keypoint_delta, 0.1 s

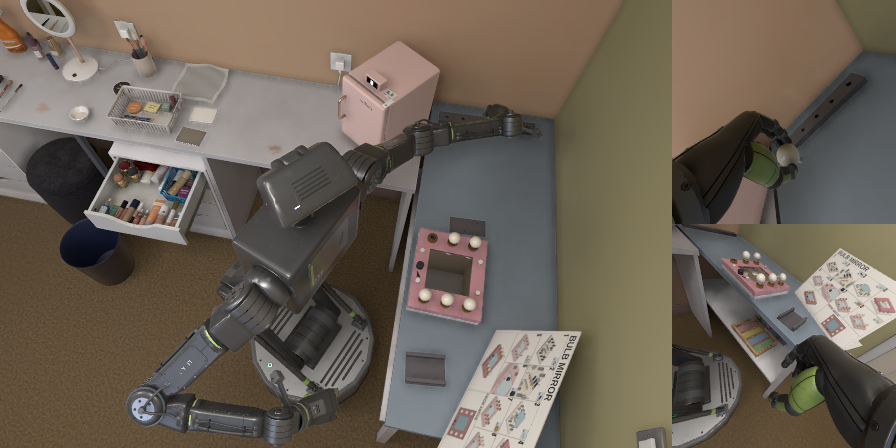R -39 1321 221, -4 96 27, 96 -3 26, 26, tips 15 18 124, 15 75 126, 6 43 74, -10 40 66, -21 39 59. L 549 1294 1124, -16 96 23, -25 19 -95, 30, tips 15 -24 124, 23 -69 125, 7 -70 125, -10 -42 57, -22 -41 51. Base. Camera 1441, 0 87 49, 100 0 0

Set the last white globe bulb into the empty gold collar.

R500500500504499501495500499t500500500i500500500m500500500r500500500l499500500 L499499500505498514497504485t500493499i500503500m500504499r500500500l500500500 B510451507
